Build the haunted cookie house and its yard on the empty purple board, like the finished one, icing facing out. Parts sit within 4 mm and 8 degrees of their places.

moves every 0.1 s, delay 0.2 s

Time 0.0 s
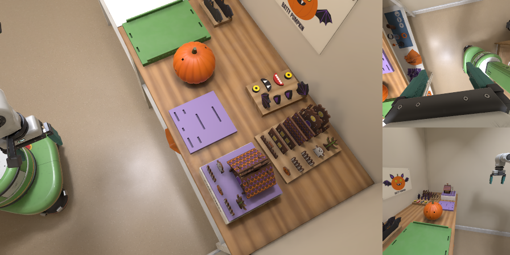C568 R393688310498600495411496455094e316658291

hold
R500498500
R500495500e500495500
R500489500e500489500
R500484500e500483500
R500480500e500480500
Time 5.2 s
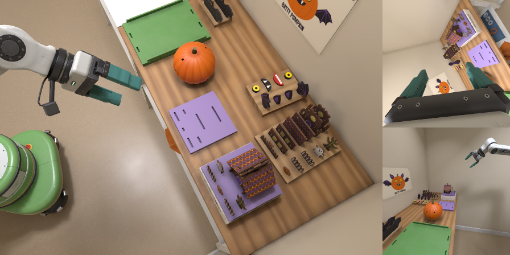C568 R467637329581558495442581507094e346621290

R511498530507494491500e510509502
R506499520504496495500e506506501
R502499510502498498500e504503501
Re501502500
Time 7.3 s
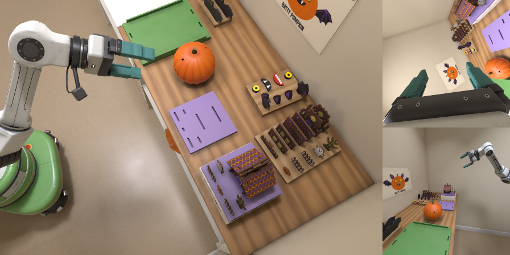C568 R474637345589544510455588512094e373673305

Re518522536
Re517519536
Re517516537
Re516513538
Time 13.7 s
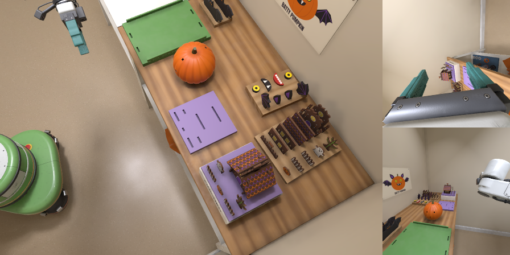C568 R413681390533543416478590537094e315673461

Re510534486
Re512532485
Re513530484
Re512527484
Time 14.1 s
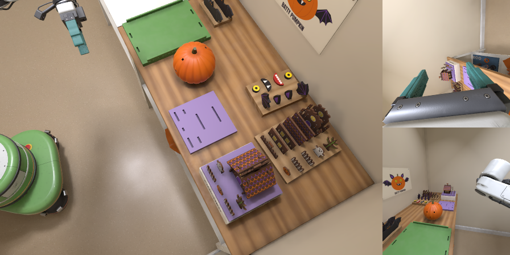C568 R413681390533543416478590537094e319686457

Re509518488
R500500500
hold
hold
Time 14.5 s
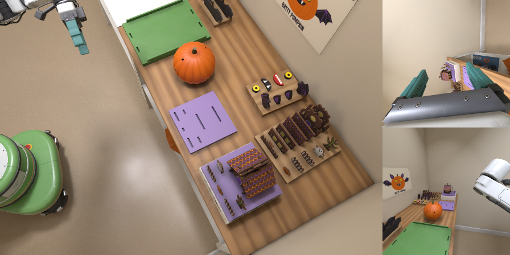C568 R413681390533543416478590537094e323697451

hold
B502498500
B506495501
B509492501
B512490502
B514487502
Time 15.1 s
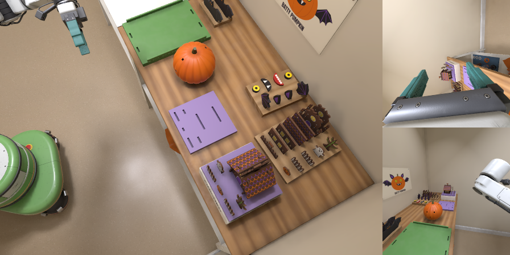C568 R414681390533543416478590537094e324698450

B517485502
B520483503
B523480504
B525478503
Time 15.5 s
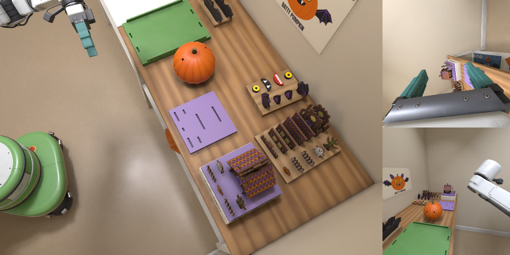C568 R422681388533543416478590537094e331698447

B527476503
B530474504
B532472505
B534470505
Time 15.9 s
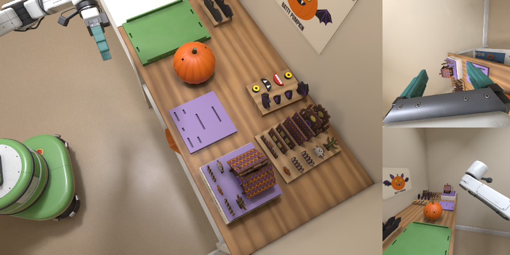C568 R434681384534543416478590537094e344698443

B535469505
B537467505
B538466505
B540465505
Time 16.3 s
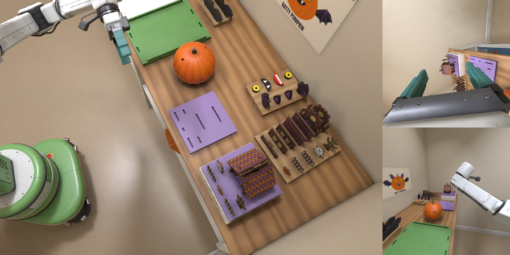C568 R450681381535543417477590537094e360698437

B541465506
B541464506
B541464506
B542464506
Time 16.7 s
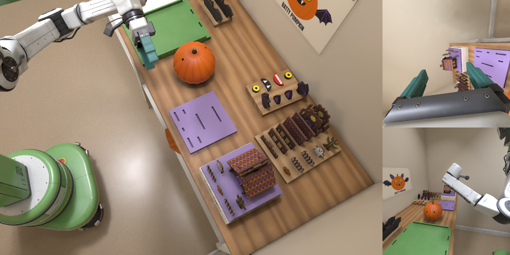C568 R473681375537543417476590536094e380698430

B542463506
B541463505
B541464505
B541465506
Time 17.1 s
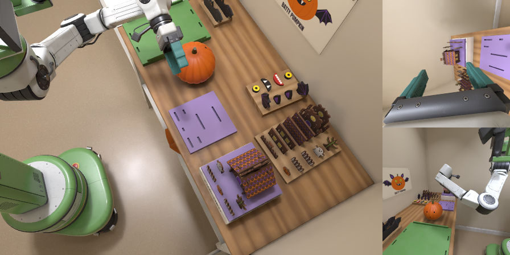C568 R492681371538543418476590536094e401698424

B540466506
B538466505
B537467505
B536469505
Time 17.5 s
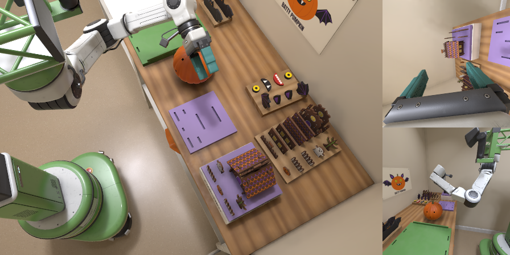C568 R516681365539543419475590535094e422698418

B534470505
B532472504
B530474504
B528476504
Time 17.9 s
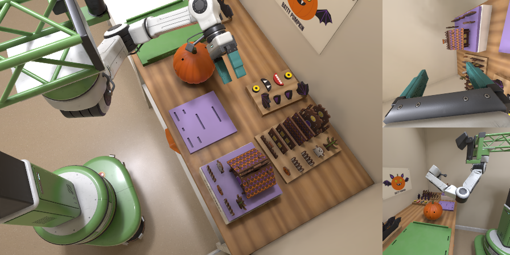C568 R535681362541543419475590535094e440698413

B525477504
B522479503
B520482503
B518485502
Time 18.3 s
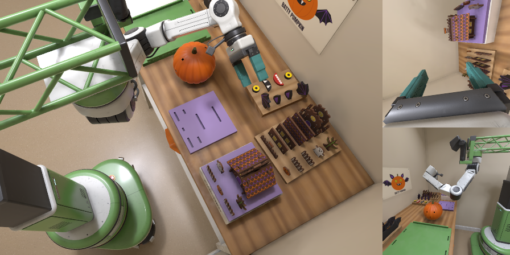C568 R549681359542543420474590535094e454698409

B515487502
B512490502
B509492501
B506495500
